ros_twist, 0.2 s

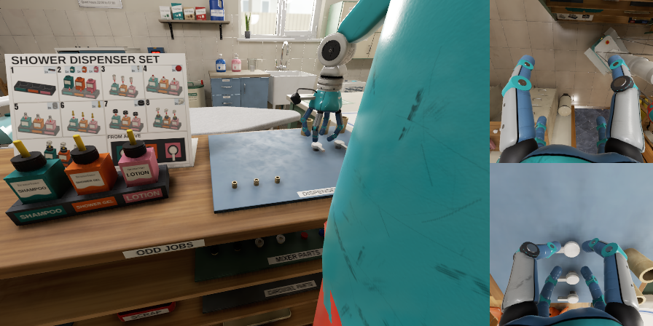R 219 -639 59, 0 0 -100, -6 -100 0, 47, tips 0 -30 123, 30 0 123, 0 31 123, -30 0 123. L 436 285 323, 0 0 -100, 0 -100 0, 126, tips 0 73 123, 73 0 123, 0 -73 123, -73 0 123. Base. Head -58 31. Camera 123 -76 280, 45 -73 -52, -85 -53 0

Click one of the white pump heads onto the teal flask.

right_twist: {linear: {x: 0.003, y: -0.001, z: -0.086}, angular: {x: 0.00, y: 0.00, z: 0.04}}
right_gripper: {position: 0.043}
right_thumb: {thumb_x: 0.000, thumb_y: 0.005, thumb_z: 0.000}
right_index: {index_x: 0.001, index_y: 0.000, index_z: 0.000}
right_middle: {middle_x: 0.000, middle_y: 0.009, middle_z: 0.005}
right_ring: {ring_x: -0.001, ring_y: 0.000, ring_z: 0.000}
left_twist: {linear: {x: 0.000, y: 0.000, z: 0.000}, angular: {x: 0.00, y: 0.00, z: 0.00}}
left_gripper: {position: 0.126}
left_thumb: {thumb_x: 0.000, thumb_y: 0.000, thumb_z: 0.000}
left_index: {index_x: 0.000, index_y: 0.000, index_z: 0.000}
left_middle: {middle_x: 0.000, middle_y: 0.000, middle_z: 0.000}
left_ring: {ring_x: 0.000, ring_y: 0.000, ring_z: 0.000}
cmd_vel: {linear: {x: 0.000, y: 0.000}, angular: {z: 0.00}}
head: {pan: 0.00, tilt: 0.00}
